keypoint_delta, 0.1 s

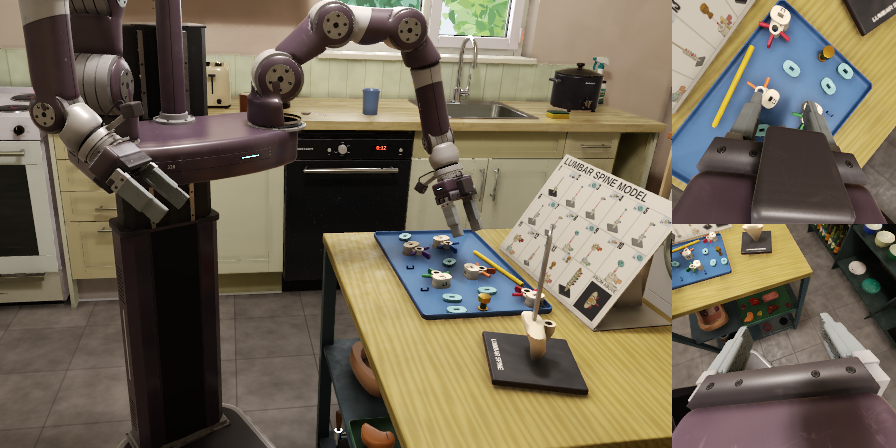R -256 324 884, 77 62 -14, -7 -13 -99, 94. L 333 497 1277, 33 85 -42, -78 -1 -63, 60. Base. Camera 627, 2 36 93, 100 -4 0

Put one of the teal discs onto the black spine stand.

R500500500 L521516484479495492493495472 B500500500
